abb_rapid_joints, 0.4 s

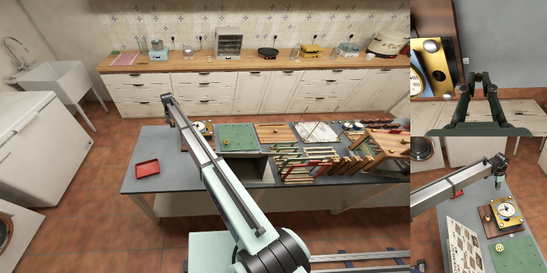R joints -24 87 211 226 0 -87 24, 865 369 123, 0 0 -100, 0 100 0, 15. Torso joints 711. Base. Head -2 48. Camera 34 167 900, 67 -3 -74, -4 -100 0
MoveAbsJ [-24.4,86.8,210.9,225.7,-0.2,-87.0,24.3], vmax, fine, tool0;
g_MoveTo 14.8;
Set_torso [711.0];
Set_base [0.0,0.0,0.0];
Set_head [-2.5,47.6];

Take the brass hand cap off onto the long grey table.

MoveAbsJ [-24.9,81.4,216.5,231.0,0.0,-81.4,24.8], vmax, fine, tool0;
g_MoveTo 0.2;
